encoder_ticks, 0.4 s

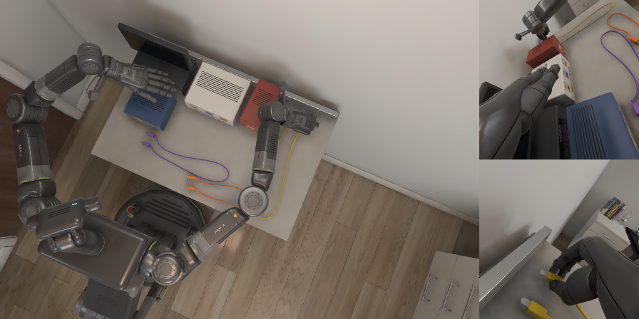R joints 97 33 -90 47 -141 86 -80, 705 -463 35, 19 -19 -96, 15 -96 22, 6, tips 15 36 124, 24 56 126, 6 57 125, -10 43 56, -22 42 50. L joints 101 37 -68 82 108 -79 -27, 548 104 175, 1 -5 -100, -25 97 -6, 30, tips 56 -103 75, 27 -144 97, 4 -153 102, -18 -144 97, -39 -123 85. Torso joints 195. Base. Camera 291 -361 1363, 14 6 -99, 39 -92 0
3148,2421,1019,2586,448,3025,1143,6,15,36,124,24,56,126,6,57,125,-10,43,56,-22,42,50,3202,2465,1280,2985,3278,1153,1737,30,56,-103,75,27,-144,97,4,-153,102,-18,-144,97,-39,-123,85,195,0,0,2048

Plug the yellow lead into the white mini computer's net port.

3208,2565,1102,2844,579,3186,1178,0,24,88,86,17,26,109,4,31,107,-10,43,55,-21,42,50,3145,2351,1255,2847,3223,1210,1661,30,55,-103,75,27,-144,97,4,-153,103,-18,-145,97,-39,-122,86,195,0,0,2048
